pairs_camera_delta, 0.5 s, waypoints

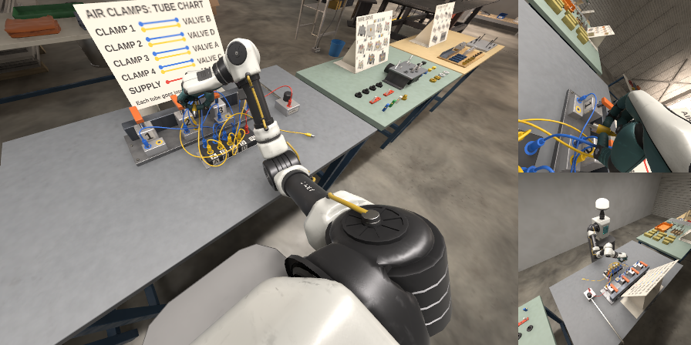R -210 -203 549, -46 39 80, -85 7 -52, 2, tips 18 34 106, 18 57 108, 7 46 62, -10 44 55, -22 42 51. Base. Camera 504, 6 -58 -82

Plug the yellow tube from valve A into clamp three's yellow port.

position x=+31 y=-44 z=+35 rotation rx=+13.9 ry=-11.1 rz=-6.6 grip=-2 thumb thumb_x=+1 thumb_y=+10 thumb_z=-5 index index_x=+2 index_y=-9 index_z=-5 middle middle_x=+0 middle_y=+0 middle_z=+0 ring ring_x=+0 ring_y=-1 ring_z=+0 little little_x=+1 little_y=+1 little_z=+0
